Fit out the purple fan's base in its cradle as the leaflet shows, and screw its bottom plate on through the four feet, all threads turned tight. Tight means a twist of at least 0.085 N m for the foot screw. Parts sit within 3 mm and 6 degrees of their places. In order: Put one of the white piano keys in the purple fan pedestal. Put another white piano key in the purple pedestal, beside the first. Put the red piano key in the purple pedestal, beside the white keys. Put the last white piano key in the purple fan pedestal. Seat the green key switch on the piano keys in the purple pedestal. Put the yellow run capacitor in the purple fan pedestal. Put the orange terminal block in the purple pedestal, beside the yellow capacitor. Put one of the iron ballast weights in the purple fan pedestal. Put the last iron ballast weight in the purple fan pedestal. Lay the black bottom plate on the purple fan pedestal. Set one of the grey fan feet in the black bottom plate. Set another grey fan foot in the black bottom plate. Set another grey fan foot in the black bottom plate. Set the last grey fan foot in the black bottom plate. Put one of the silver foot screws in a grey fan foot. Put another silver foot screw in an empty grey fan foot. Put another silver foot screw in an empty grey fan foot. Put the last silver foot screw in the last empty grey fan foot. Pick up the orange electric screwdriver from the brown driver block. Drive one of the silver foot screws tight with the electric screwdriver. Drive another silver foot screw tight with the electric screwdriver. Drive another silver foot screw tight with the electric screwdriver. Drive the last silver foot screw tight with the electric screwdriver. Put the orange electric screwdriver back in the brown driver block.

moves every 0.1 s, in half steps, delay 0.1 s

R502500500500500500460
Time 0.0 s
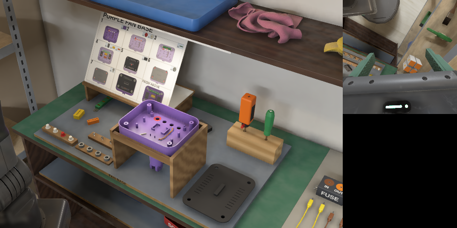C538 R319679507500600500400500501110e391603451

R507508509500500500460
R516522524500500500460
R526538541
R537552554500502500460
R543560562500502500460
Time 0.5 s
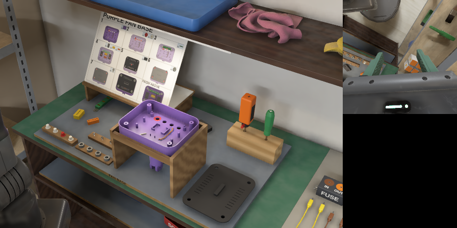C538 R323685513500600500400500501061e389602452

R546564566500502500473
R546566568502502500500
R546566568502502500500
R546564568
R546564570502502500500
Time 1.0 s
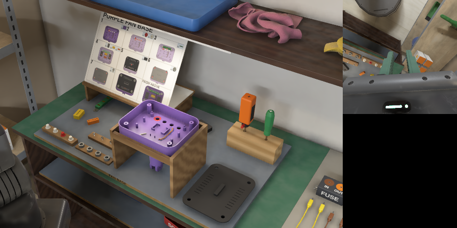C538 R335703531500600499400500503026e380602459

R548566569
R548566569502502498500
R546566568500502498500
R546566568500502500500
R546566568502502500500
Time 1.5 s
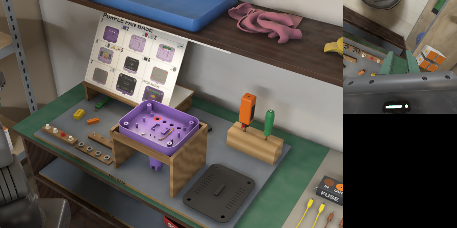C538 R348721550500600499400500505026e370605478

R546566566502502498500
R544566566502502498500
R544566566502502500500
R546566566
R546564566502502500500
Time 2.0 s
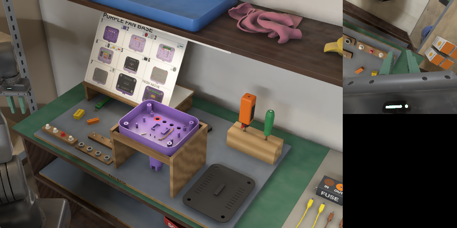C538 R360739568500600499400500506026e366614501

R544564566
R544566564500502500500
R539568556
R532568545502502498500
R520558528
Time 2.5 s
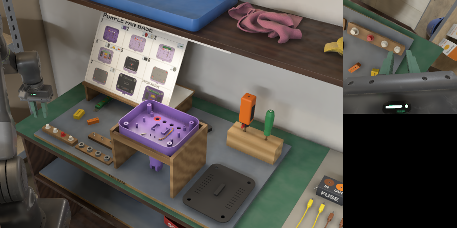C538 R372758586500600499400500508026e368628524

R509544511
R504526500
hold
R500500498
hold
hold
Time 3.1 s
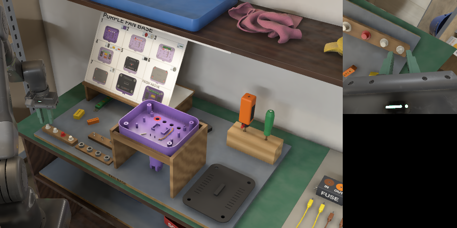C538 R374767588500600500400500508026e368635532

hold
hold
R500496498
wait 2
R500500498
R500512498500500502500
R500524498
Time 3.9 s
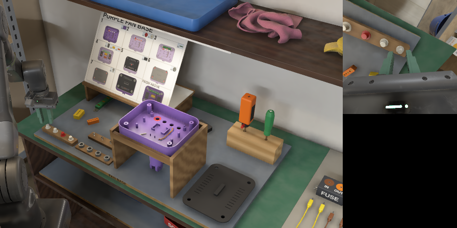C538 R374767588500600500400500508026e368635531

R500526498
R500520498
hold
R500502498
hold
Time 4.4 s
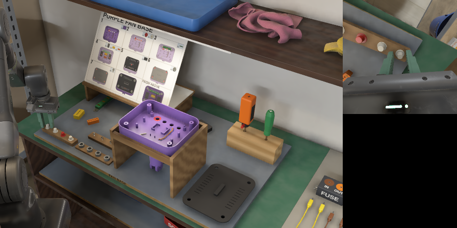C538 R374772588500600500400500508026e368638534

hold
R500498498500500500474
hold
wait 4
R502496498
R502478498
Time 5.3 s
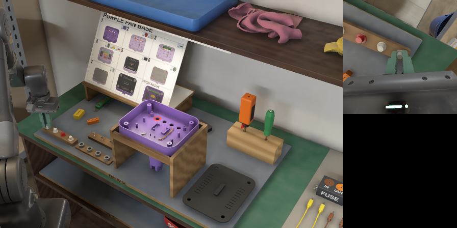C538 R373772588500600500400500508010e368638534

R502460498
R511450495
R525448490
R548446484
R568446478
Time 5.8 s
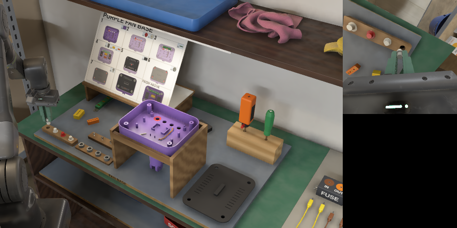C538 R376762587500600500400500509010e370632529

R583450473
R589452470
R591454470
R591456470
R589456470
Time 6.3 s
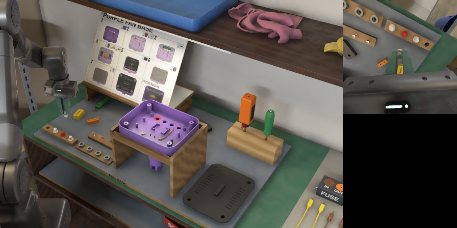C538 R398749581499600500400499508010e383623519

R589454470
R589454470
R589454472
R589454472
R589456470
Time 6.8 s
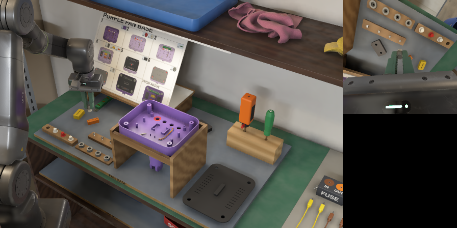C538 R423737573499600500400499508010e394617509

R589456470
R589456470
R589460468
R591464468
R593468468
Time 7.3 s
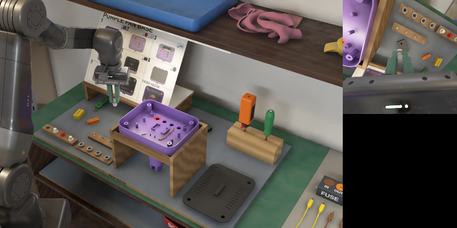C538 R448725565499600500400499508010e403615502

R593474466
R593480466
R595486467
R591492468
R581500469
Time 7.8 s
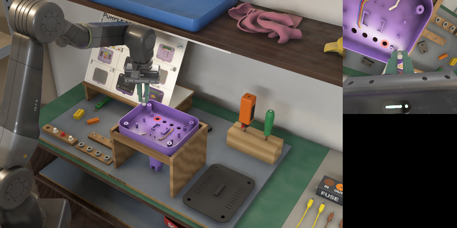C538 R474719556499600500400499508010e415617500

R562510476
R540520484
R519532492
R504542496
R498540498
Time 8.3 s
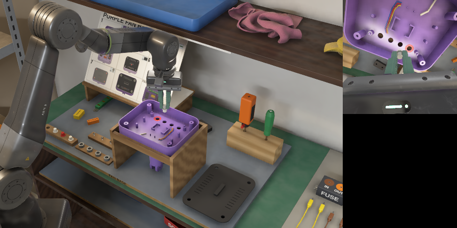C538 R489723551499600500400499508010e424622502

R496532498
R496518498
hold
hold
hold
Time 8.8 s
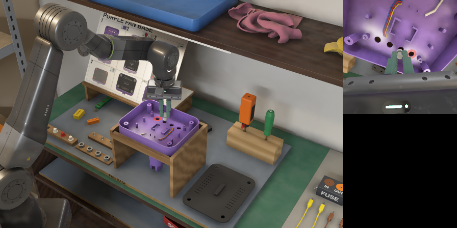C538 R489731551499600500400499508010e426624504

hold
hold
R496496498
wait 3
R496500500
R494504497
R494508497
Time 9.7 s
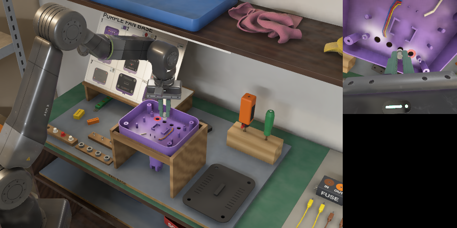C538 R489731551499600500400499508010e426623504

R498510498
R498510500
R498510498
R498510498
R498512498
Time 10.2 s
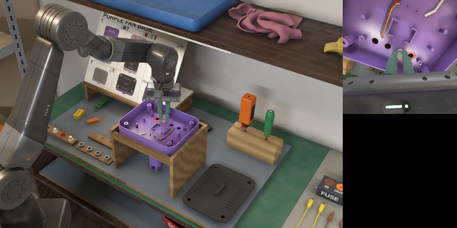C538 R489733551500600500400500508010e426624504

R498510498
R498508498
R498506498
hold
hold
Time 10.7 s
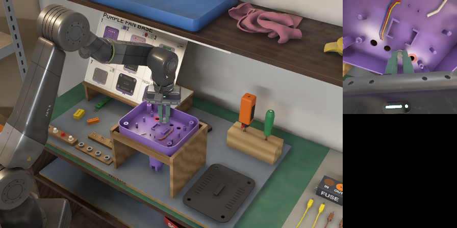C538 R489736551499600500400499508010e427625506

R496500498500500500516
hold
hold
hold
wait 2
R500490498
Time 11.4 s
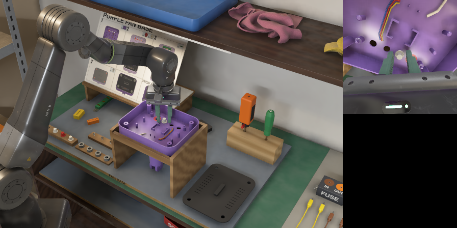C538 R488737551499600500400499508026e427625506

R500468498
R498448500
R496444498
R492450501
R475464506
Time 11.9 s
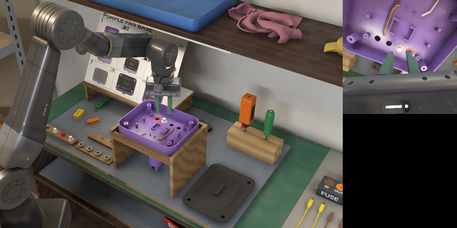C538 R488726551499600500400499508026e425622503

R453476514
R428486522500500498500
R411494528
R401502531
R399510531502500500500
